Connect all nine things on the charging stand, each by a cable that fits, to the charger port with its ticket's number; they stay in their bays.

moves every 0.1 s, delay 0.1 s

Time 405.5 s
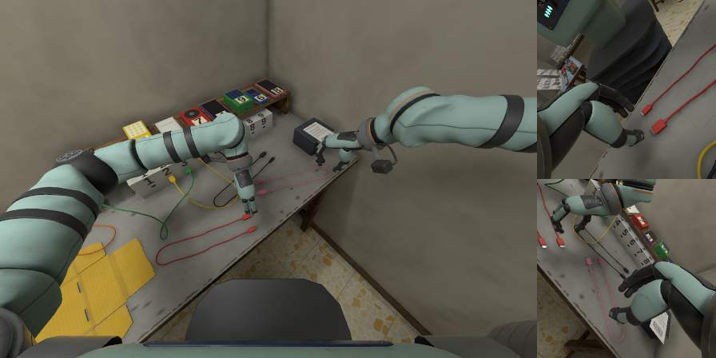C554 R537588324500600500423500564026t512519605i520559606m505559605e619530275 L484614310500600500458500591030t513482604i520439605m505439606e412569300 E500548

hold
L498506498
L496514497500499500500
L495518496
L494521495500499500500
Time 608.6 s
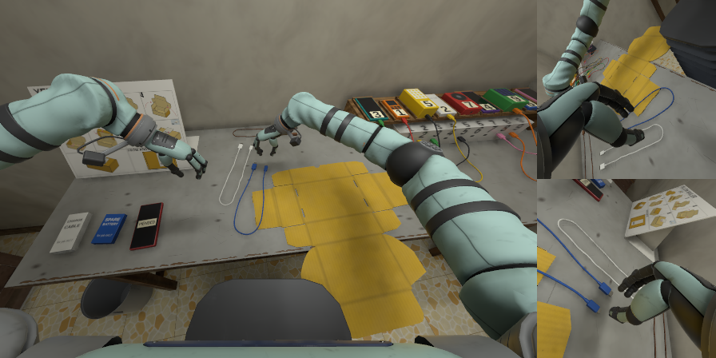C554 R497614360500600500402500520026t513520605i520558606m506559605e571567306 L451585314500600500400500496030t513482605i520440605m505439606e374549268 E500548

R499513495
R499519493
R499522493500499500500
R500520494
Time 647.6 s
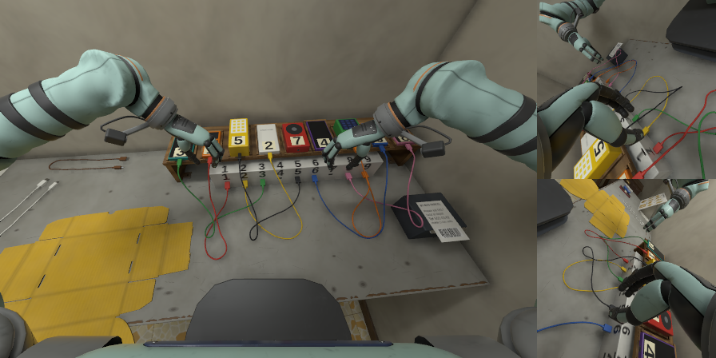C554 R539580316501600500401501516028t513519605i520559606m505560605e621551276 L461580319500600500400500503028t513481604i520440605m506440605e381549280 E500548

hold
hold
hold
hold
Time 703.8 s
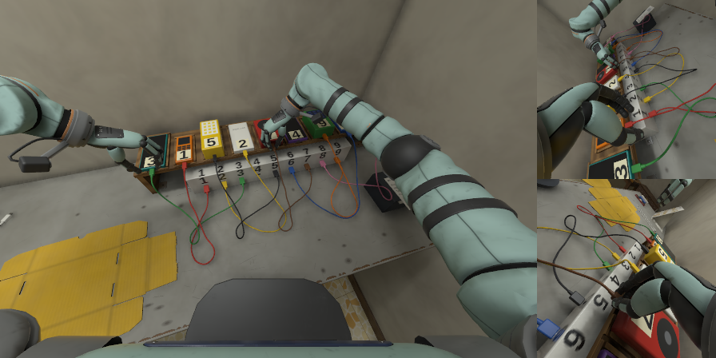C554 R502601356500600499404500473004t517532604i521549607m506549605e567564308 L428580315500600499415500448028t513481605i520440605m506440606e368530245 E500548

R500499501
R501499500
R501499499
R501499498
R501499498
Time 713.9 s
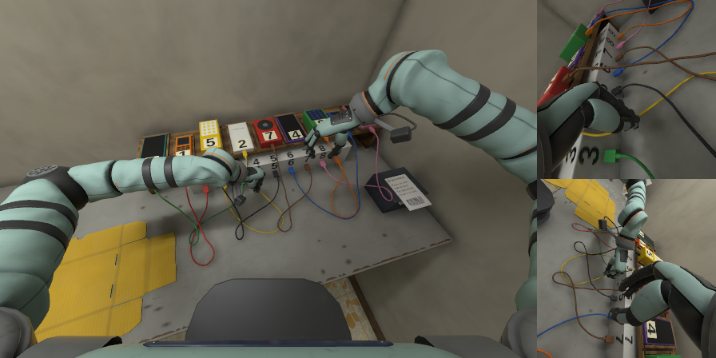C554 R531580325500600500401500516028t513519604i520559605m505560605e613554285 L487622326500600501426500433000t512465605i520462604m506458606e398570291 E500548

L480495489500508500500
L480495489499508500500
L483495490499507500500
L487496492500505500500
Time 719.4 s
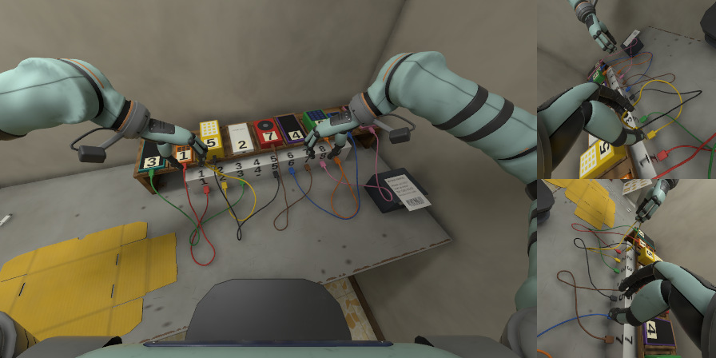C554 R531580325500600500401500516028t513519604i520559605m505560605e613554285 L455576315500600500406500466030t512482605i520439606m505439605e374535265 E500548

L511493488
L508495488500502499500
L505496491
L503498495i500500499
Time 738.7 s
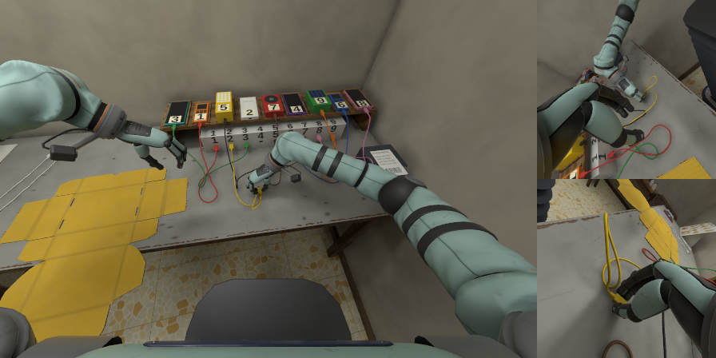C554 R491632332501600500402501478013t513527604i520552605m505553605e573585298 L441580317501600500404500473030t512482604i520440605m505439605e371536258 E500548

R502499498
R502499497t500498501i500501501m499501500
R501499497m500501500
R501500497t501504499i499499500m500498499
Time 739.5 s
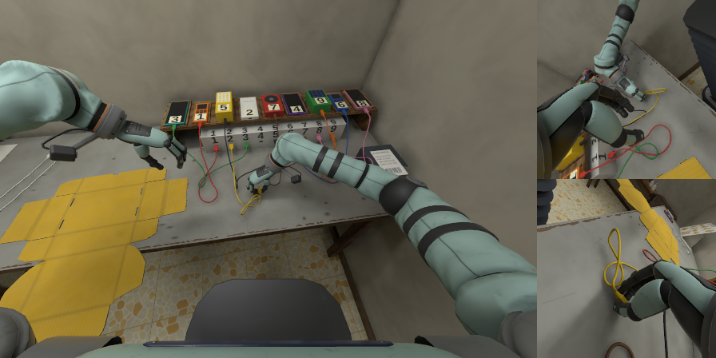C554 R491632331500600500402500478006t513531603i520550605m505550604e573585298 L441580317501600500404500473030t512482604i520440605m505439605e371536258 E500548

Rt500499500i500499500
Rm500499500
Ri500499500
Rt500501500i500500499m500501500
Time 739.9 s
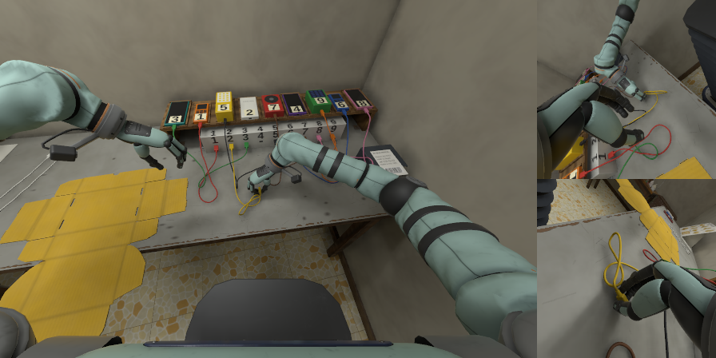C554 R492632331500600499402500478007t513531603i520550605m506549604e573585298 L441580317501600500404500473030t512482604i520440605m505439605e371536258 E500548

Rt500500499i500501500
Rt500499500i500502500m500502500
Rt500498500i500503500m500503500
Rt500497500i500504500m500504500
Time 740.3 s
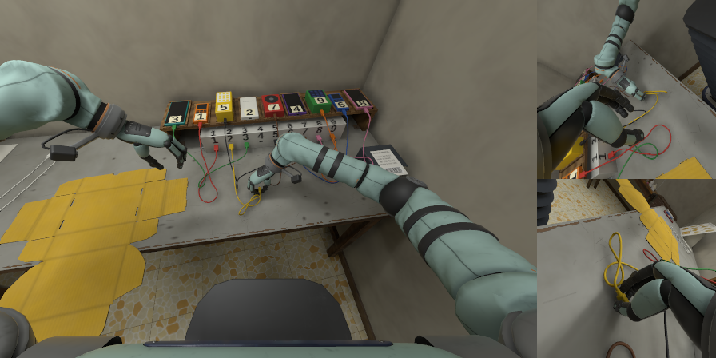C554 R492632331500600499402500478008t513530603i520551605m506550604e573585298 L441580317501600500404500473030t512482604i520440605m505439605e371536258 E500548

Rt500493501i500508501m500508501
Rt500491501i500509501m500508501
Ri500509501m500508501
Ri501507501m500506501
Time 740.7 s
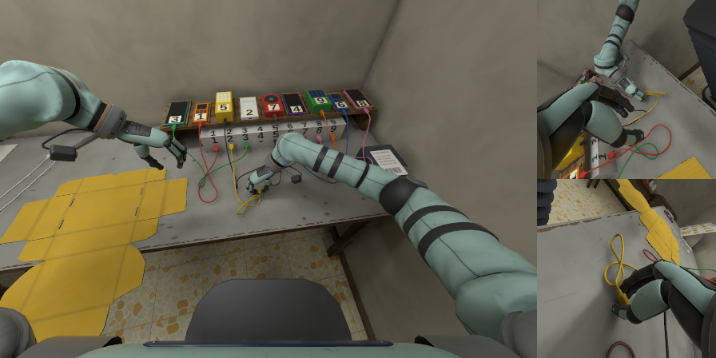C554 R492632331500600499402500478019t513524604i519557605m506556605e573585298 L441580317501600500404500473030t512482604i520440605m505439605e371536258 E500548

hold
hold
hold
hold
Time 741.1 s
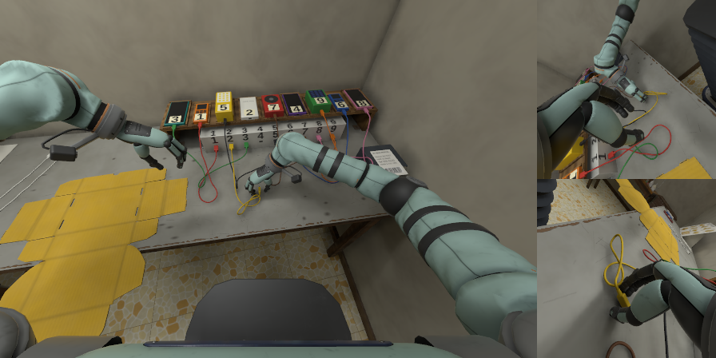C554 R492632331500600499402500478028t513520604i520561605m505561605e573585298 L441580317500600500404500473030t512482604i520440605m505439605e370536258 E500548

Ri500502500m500501500
Ri500501500
R500491500m500500501
R499474502501499501500i500500501
R498462506i500498500m500498500
R497460510500498500500i500497500
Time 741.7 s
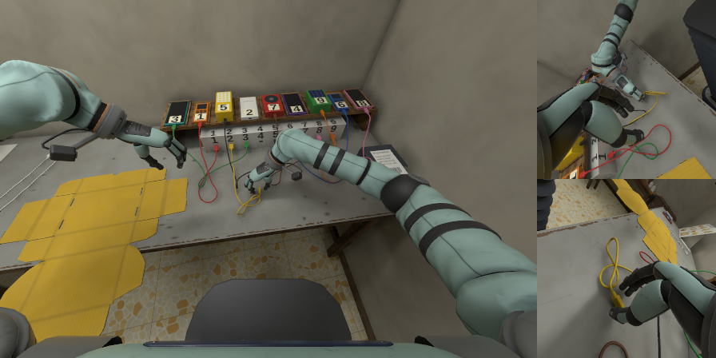C554 R491627332500600500403500478029t513520604i520562606m506561606e574583299 L441580317501600500404500473030t512482604i520440605m505439605e371536258 E500548

R497470510m500498499
R498486504500499500500
Ri500499500m500499500
R502498499
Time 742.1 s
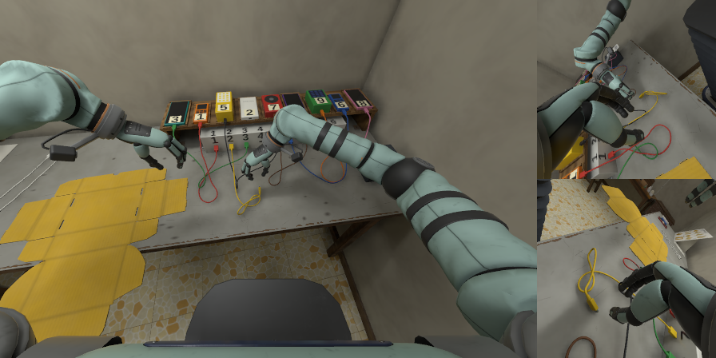C554 R490615336500600500403500476026t513520604i520559606m505559605e572575303 L441580317501600500404500473030t512482604i520440605m505439605e371536258 E500548

R502498499
R500500498500501497500t500504500i500494500m500495500
R499504496501504492500
R498506495501505488500i500494500m500495500
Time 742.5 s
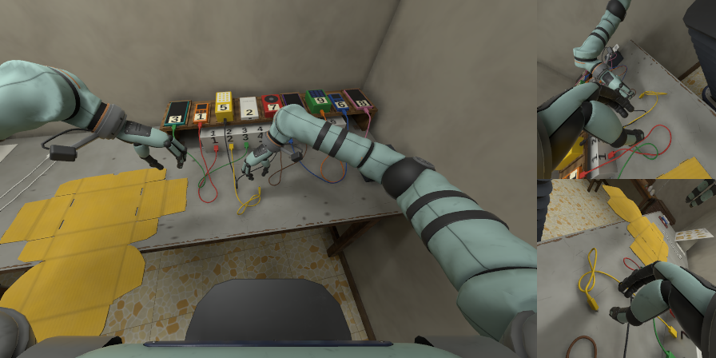C554 R490615336502600500403502476024t513521604i520557606m505558605e571575303 L441580317500600500404500473030t512482604i520440605m505439605e370536258 E500548

R498506495500505487500t500503500i500495500m500495500
R498505495500506487500t500503500m500496500
R498505494501506487500
R498506494501505487500t500504500
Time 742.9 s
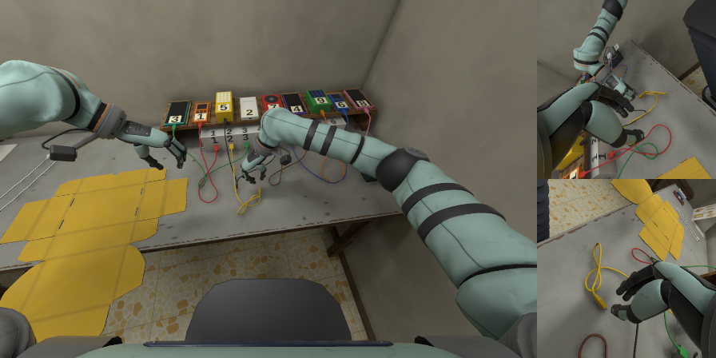C554 R489618334521598500403521484013t513525604i520551606m505551605e566570306 L441580317501600500404500473030t512482604i520440605m505439605e371536258 E500548

R498506494501505487500t500502499i500498499m500498499
R498506495501505487500t500506499i499497499m500496499
R498506495500505487500t500499500i500500499m500499500
R499509495500504490500t500502500i500499500m500499500
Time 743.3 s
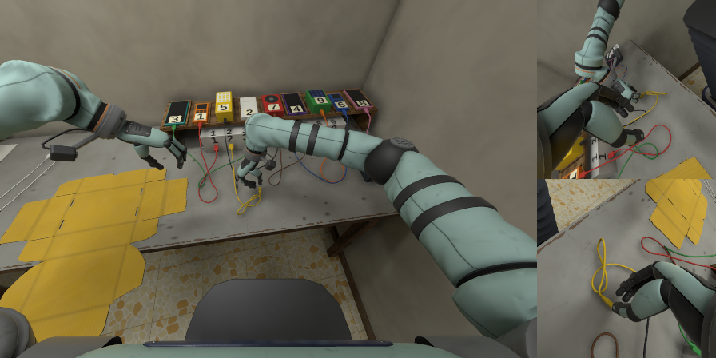C554 R489622332541591499409540492007t513529604i520548605m505549605e558566307 L441580317500600500404500473030t512482604i520440605m505439605e371536258 E500548

R500513497t499499501i500502501m500502501
R501513499
R501511499500500500500
R501508499m500501500
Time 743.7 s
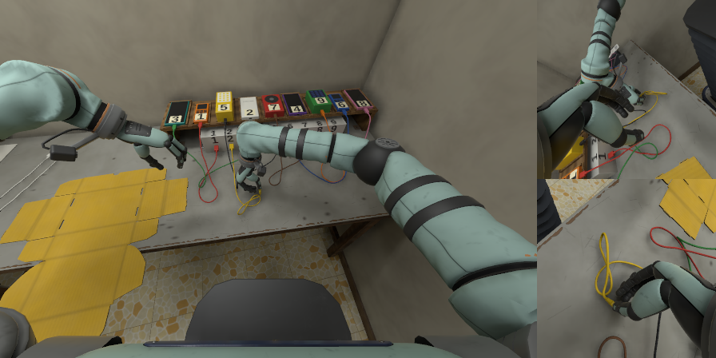C554 R489628331549587497413549495008t513529604i520549606m505549605e553568306 L441580317500600500404500473030t512482604i520440605m505439605e371536258 E500548

R501506499
R501503498
R503500498500500502500
R505499499500500503500
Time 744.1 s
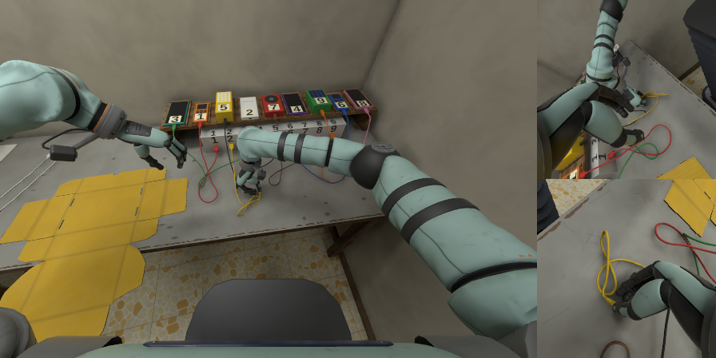C554 R489630331549587497413548496009t512528605i520549606m505550605e554569306 L441580317501600500404501473030t512482604i520440605m505439605e371536258 E500548

R505499500500500504500
R506499500500500504500t501501500
R506500499500500504500
R505500499500500504500
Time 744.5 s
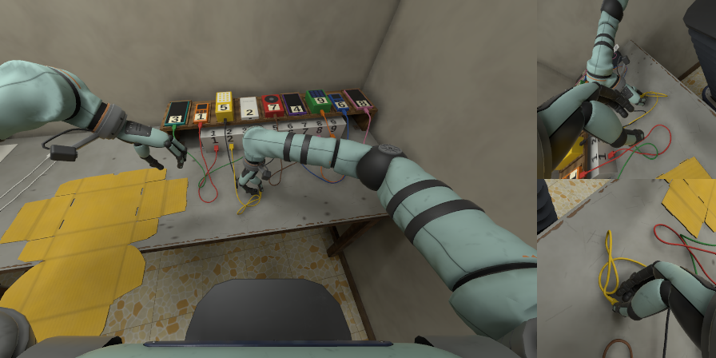C554 R490630331544590497410544496009t512528605i520550606m505550605e557570306 L441580317501600500404500473030t512482604i520440605m505439605e371536258 E500548

R505500499500500503500
R504500499500500505500
R503499499500500509500
R503500499500500512500
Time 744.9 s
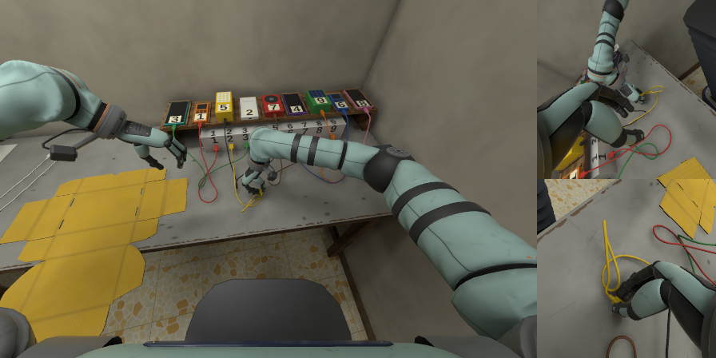C554 R491631331539592497408538496010t513527605i520550606m505550605e561572305 L441580317501600500404500473030t512482604i520440605m505439605e371536258 E500548

R502500499499500512500t501503499
R502500499499500512500
R502500499500500512500t501504499
R502501499500500512500t500504499
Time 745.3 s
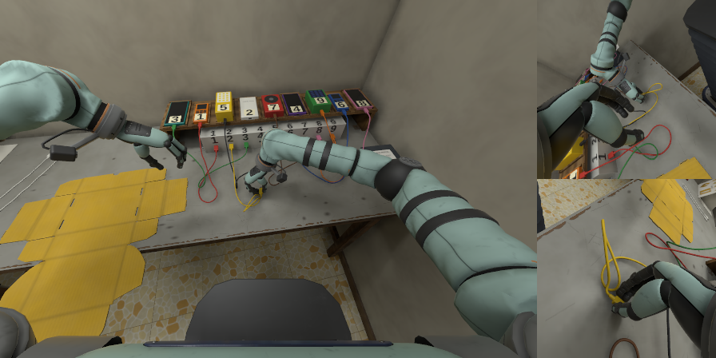C554 R491631331520598496402520495010t513527605i520550606m505550605e570578302 L441580317501600500404500473030t512482604i520440605m505439605e370536258 E500548

R503501499499500512500t500505499
R503501499499500511500
R502501499500500509500i501500499
R502501499500500505500
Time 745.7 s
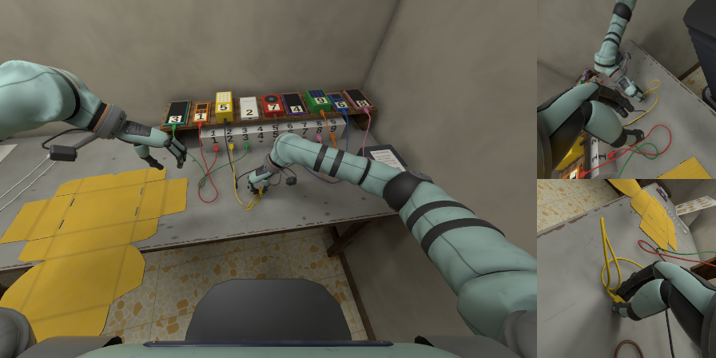C554 R492631331505600495400504495010t513527605i520550606m505550605e575583299 L441580317501600500404500473030t512482604i520440605m505439605e370536258 E500548

R501500499500501502500t500505498
Rm500499500
Rt500505498i500498499
R501500499t500504499i499500500
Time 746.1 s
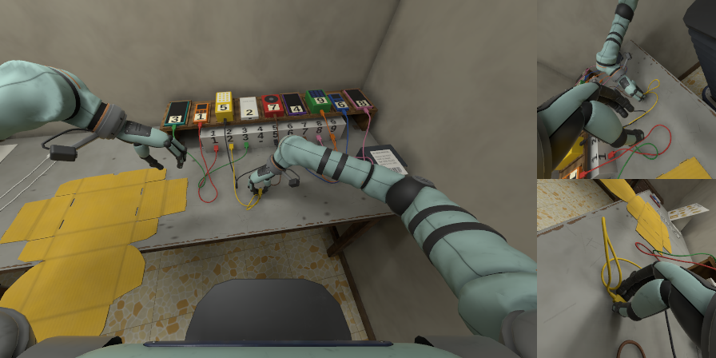C554 R492631331500600495400500496010t513528604i521551605m505550605e576584298 L441580317501600500404500473030t512482604i520440605m505439605e370536258 E500548

Rt500507498i499498499m500497499
Rt501512497i498495499m500495498
Rt501516495i499492498m499493497
Ri499493498
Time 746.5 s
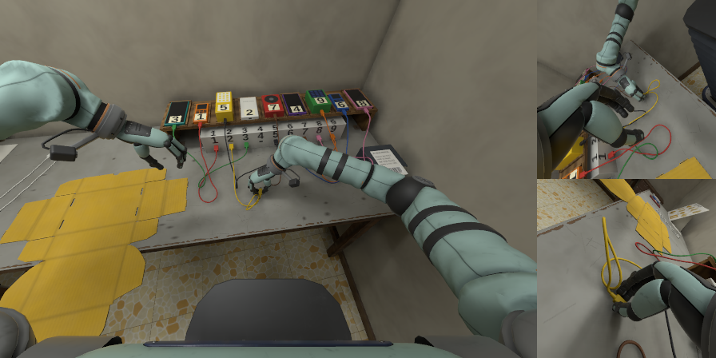C554 R492632331500600495400500496009t513529604i520551605m506550605e576584298 L441580317501600500404500473030t512482604i520440605m505439605e371536258 E500548

Rm499492497
hold
hold
R501493499501499500500
R501485499502499500500
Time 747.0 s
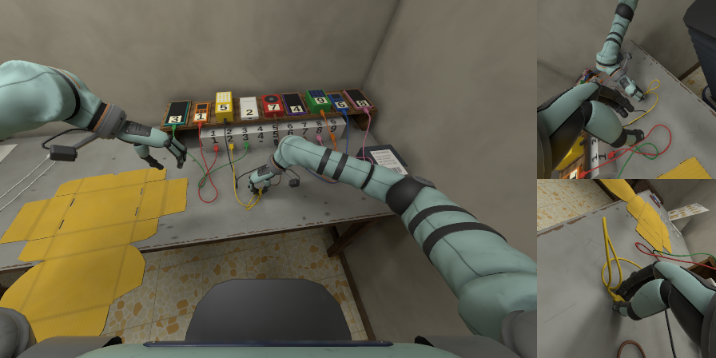C554 R492632331500600495400500496008t513529604i520550605m505550605e576584298 L441580317501600500404500473030t512482604i520440605m505439605e371536258 E500548

R500475498502500500500
R500467498502499500500
R501460497502498500500
R500454497502497500500
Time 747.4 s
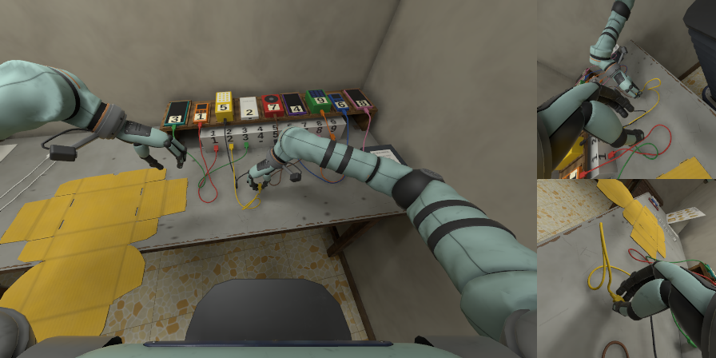C554 R492622331500600498400500494008t513529604i520550605m505550605e578579300 L441580317501600500404500473030t512482604i520440605m505439605e371536258 E500548

R500451497501496500500
R500450496500496500500
R502449496499496500500
R503449496499497500500
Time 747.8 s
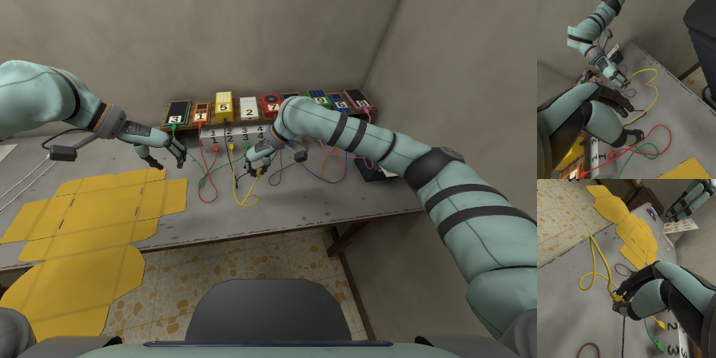C554 R491598329500600501401500489008t513529604i520550605m505550605e580563305 L441580317501600500404500473030t512482604i520440605m505439605e371536258 E500548

R504449496500497500500
R504450496
R504458497499499500500
R503468497499499500500
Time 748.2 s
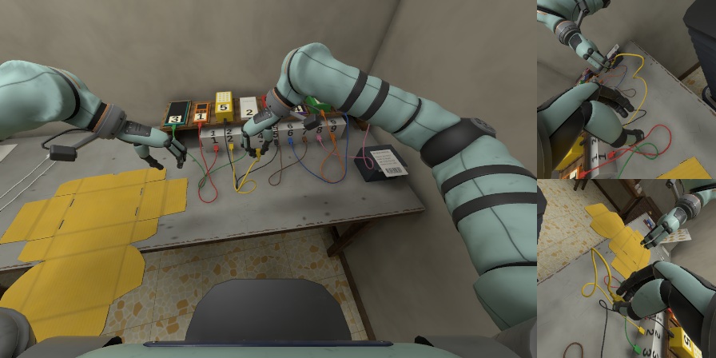C554 R493579328500600501401500485008t513529604i520550605m505550605e580553306 L441580317501600500404500473030t512482604i520440605m505439605e371536258 E500548

R502482498
R502494499
hold
hold
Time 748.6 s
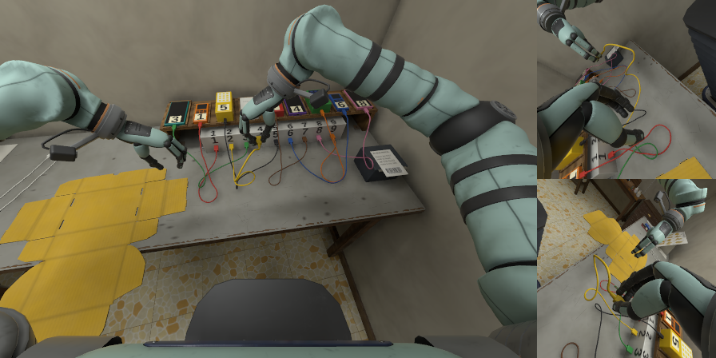C554 R493570328500600500401500484008t513529604i520550605m505550605e580547307 L441580317501600500404500473030t512482604i520440605m505439605e371536258 E500548

hold
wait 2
Rt500515495
hold
hold
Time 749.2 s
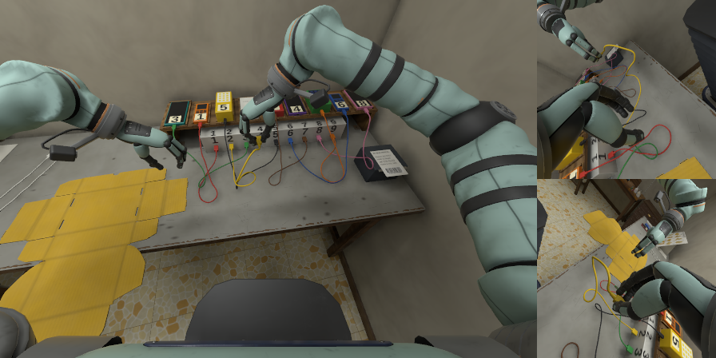C554 R493570328500600500401500484008t513529604i520550605m505550605e580547307 L441580317501600500404500473030t512482604i520440605m505439605e371536258 E500548

B504499504
B514497514
B528496527
B540494537
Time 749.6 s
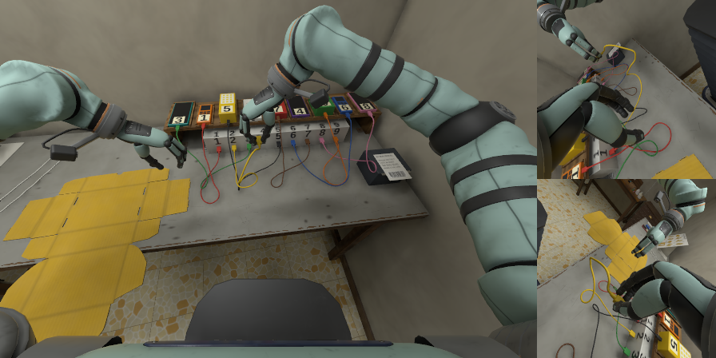C554 R493570329500600500401500484008t513529604i520550605m505550605e580547307 L441580318501600501404501473030t512482604i520440605m505439605e371536260 E500548

B546493543
R501501505 B546494544
B541494538
B530495528
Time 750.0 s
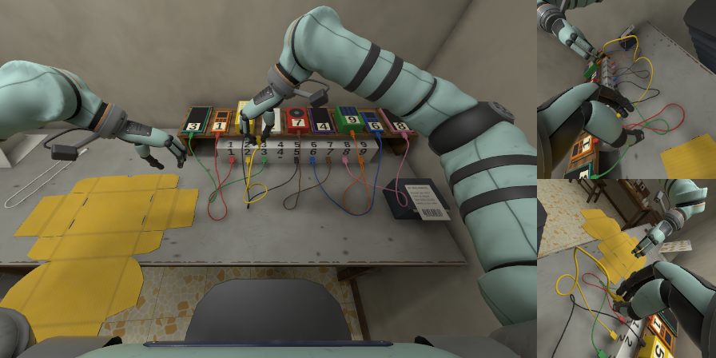C554 R493571328500600499401500484008t512529604i520550605m505550605e579547301 L441580317500600499404500473030t512482604i520440605m505439605e370536256 E500548

B515498515
hold
L500496493501500500500
L501498498
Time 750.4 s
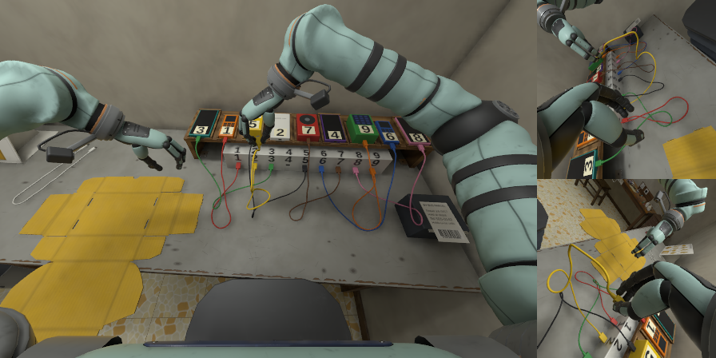C554 R493570327500600500401500484008t512529604i520550605m505550605e580547306 L441580316501600500404501473030t512482604i520440605m505439605e370535256 E500548

hold
hold
hold
hold
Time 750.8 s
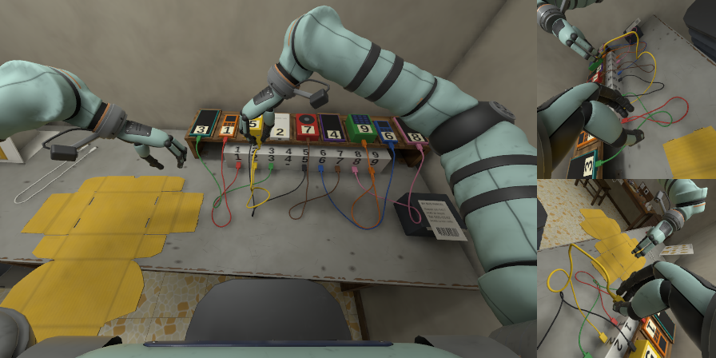C554 R493571328500600499401500484008t512529604i520550605m505550605e579547306 L441580317501600500404500473030t512482604i520440605m505439605e371536257 E500548

hold
R501498497
hold
hold
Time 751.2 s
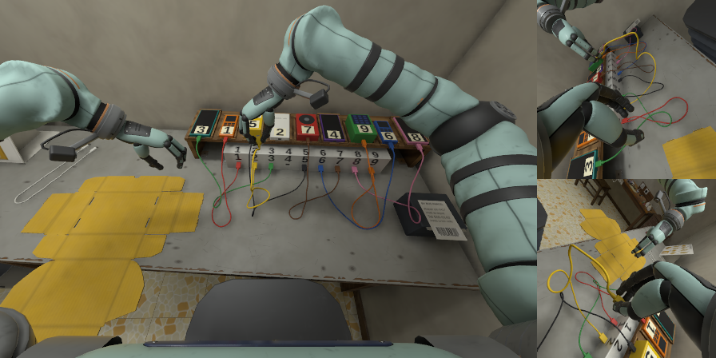C554 R493570328500600500401500484008t512529604i520550605m505550605e579547307 L441580317501600500404501473030t512482604i520440605m505439605e370536258 E500548

R507503507500502500500
R513507514501504501500
R518511521501507501500
R523517526500509500500
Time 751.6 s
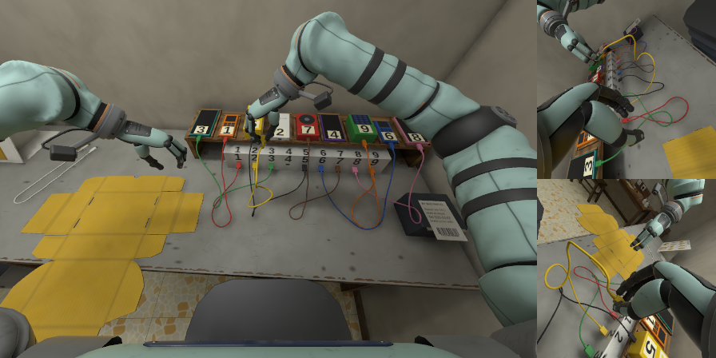C554 R496573333500600500401500489008t512529604i520550605m505550605e581549306 L441580317501600500404501473030t512482604i520440605m505439605e371536258 E500548

R521525524500508500500
R516532519501507500500
R511531513501506499500
R506526506500505500500
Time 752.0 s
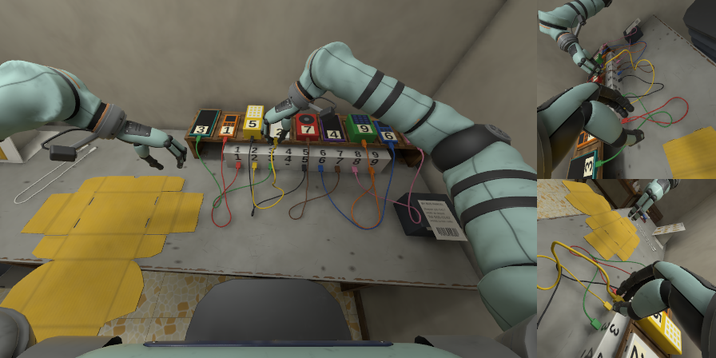C554 R504586343500600500400500501008t512529604i520550605m505550605e585556304 L441580317500600500404501473030t512482604i520440605m505439605e370536258 E500548

R503515501
hold
R501499499501500500500
hold
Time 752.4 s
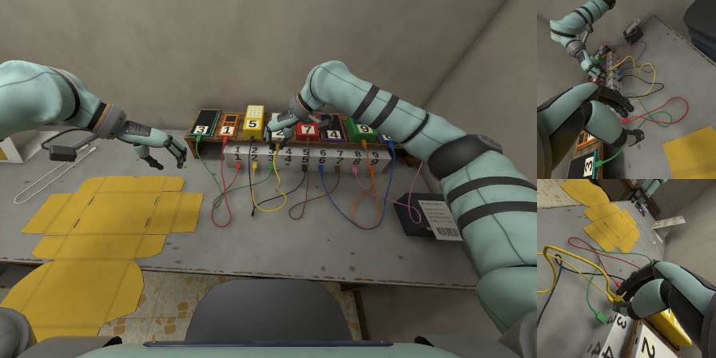C554 R505592344500600500400500504008t512529604i520550605m505550605e586560303 L441580317500600500404501473030t512482604i520440605m505439605e370536258 E500548

hold
R501502504500499500500
R503506510500498500500
R505510517500497500500
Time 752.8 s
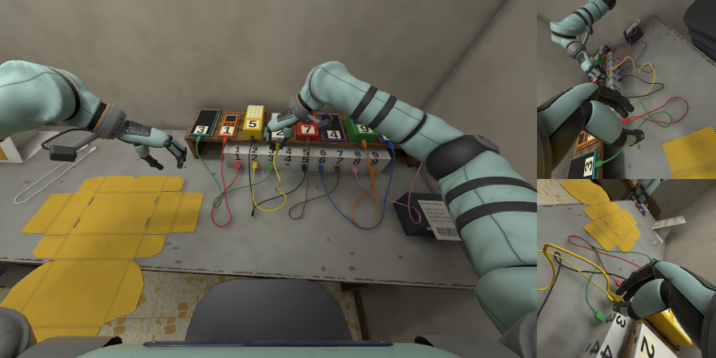C554 R506593347500600500400500503008t512529604i520550605m505550605e585561303 L441580317500600500404501473030t512482604i520440605m505439605e370536258 E500548

R506513522500495500500
R505514522501496500500
R504512519501497500500
R504509514
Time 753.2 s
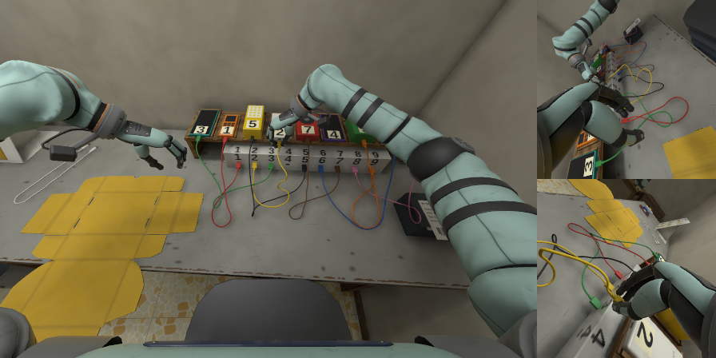C554 R508600357499600500400499496008t512529604i520550605m505550605e578564305 L441580317500600500404500473030t512482604i520440605m505439605e370536257 E500548

R502505509501499499500
R502503506
R501502504
R501500502
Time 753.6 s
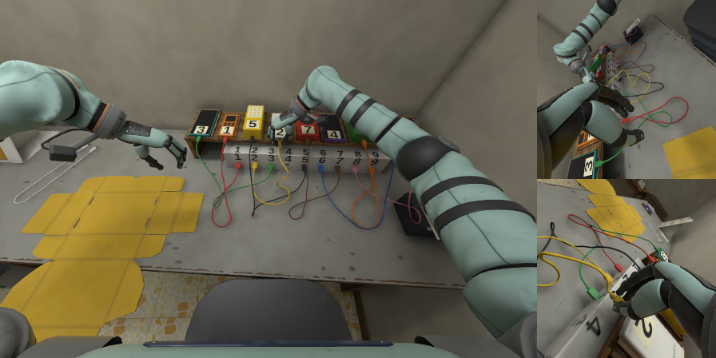C554 R508602360500600500400500495008t512529604i520550605m505550605e575564306 L441580317500600500404501473030t512482604i520440605m505439605e370536257 E500548

R501499500
hold
hold
hold
